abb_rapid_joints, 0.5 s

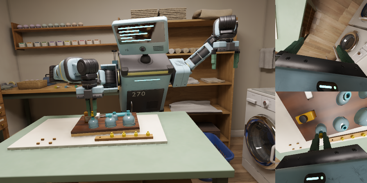R joints 140 59 -96 101 -79 97 -128, 513 -336 105, 1 0 -100, 17 99 1, 13. L joints 3 137 48 87 129 -98 30, 492 332 282, 0 0 -100, 0 100 0, 110. Torso joints 328. Base. Camera 1310 -259 344, -97 16 -19, 17 98 -4
T_ROB_R: MoveAbsJ [140.2,58.6,-96.1,100.7,-79.3,96.8,-127.9], vmax, fine, tool0;
T_ROB_R: g_MoveTo 13.3;
T_ROB_L: MoveAbsJ [3.2,136.9,47.6,86.7,129.5,-98.5,30.4], vmax, fine, tool0;
T_ROB_L: g_MoveTo 110.0;
Set_torso [327.5];
Set_base [0.0,0.0,0.0];

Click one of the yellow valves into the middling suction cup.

T_ROB_R: MoveAbsJ [138.0,58.9,-96.7,101.2,-80.6,94.8,-128.0], vmax, fine, tool0;
T_ROB_R: g_MoveTo 0.0;
T_ROB_L: MoveAbsJ [2.9,137.2,47.7,86.3,129.6,-98.5,30.2], vmax, fine, tool0;
Set_base [-0.1,-0.1,0.0];
